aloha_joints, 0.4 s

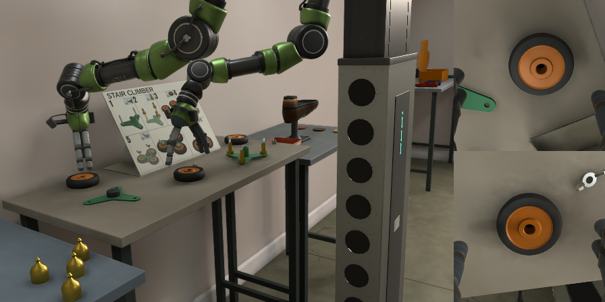R joints -48 9 74 29 -54 130, 380 169 73, 0 -1 -100, -7 -100 1, 126, tips 0 -75 146, 12 74 147, -12 74 147. L joints 22 20 60 38 -62 110, 595 369 80, -1 0 -100, 82 -58 -1, 126, tips 0 75 145, 12 -74 147, -12 -74 147. Torso joints 820. Base. Camera -470 1143 398, 57 -79 -24, -81 -58 -4
[0.389, 0.348, 1.050, 0.657, -1.085, 1.918, 1.00, 0.000, 0.075, 0.145, 0.012, -0.074, 0.147, -0.012, -0.074, 0.147, -0.830, 0.161, 1.286, 0.511, -0.936, 2.274, 1.00, 0.000, -0.075, 0.146, 0.012, 0.074, 0.147, -0.012, 0.074, 0.147, 0.820, 0.000, 0.000, 0.000]

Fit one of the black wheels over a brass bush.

[0.378, 0.419, 0.904, 0.687, -1.002, 1.882, 1.00, 0.000, 0.075, 0.145, 0.012, -0.074, 0.147, -0.012, -0.074, 0.147, -0.835, 0.164, 1.278, 0.515, -0.927, 2.273, 1.00, 0.000, -0.075, 0.146, 0.012, 0.074, 0.147, -0.012, 0.074, 0.147, 0.820, 0.000, 0.000, 0.000]
